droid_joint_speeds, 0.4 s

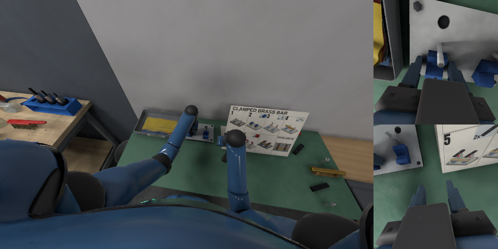R joints -13 0 129 -5 -108 10, 457 -147 969, 36 0 -93, 0 -100 0, 45. L joints -19 26 78 0 -104 18, 562 55 876, 0 1 -100, 0 -100 -1, 55. Torso joints 705. Base. Head 9 54. Camera 102 11 1621, 57 9 -81, 15 -99 0

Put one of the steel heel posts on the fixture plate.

[0.00, 0.00, 0.00, 0.00, 0.00, 0.00, 0.52, 0.00, 0.02, 0.08, 0.00, -0.09, 0.00, 0.42, 0.000, 0.000, 0.000, 0.000, 0.00, 0.00]
